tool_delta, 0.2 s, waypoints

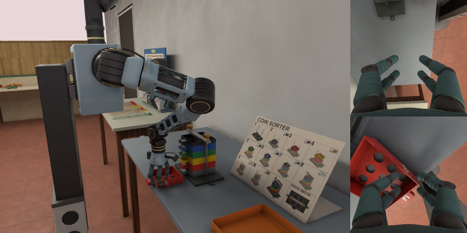R -80 533 983, 0 100 0, -37 0 -93, 36, tips 19 -26 131, 19 26 131, -19 26 131, -19 -25 131. L -84 276 1323, 1 100 0, -95 0 -31, 40, tips 19 28 131, 19 -28 132, -19 -28 131, -19 28 131. Base. Camera 567, -1 25 97, 100 2 0

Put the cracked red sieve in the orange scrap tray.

R500500507500500500499t500500500i500500500m500500500r500500500 L500500500500500500501t500501500i500500500m500501500r500500500 B500500500
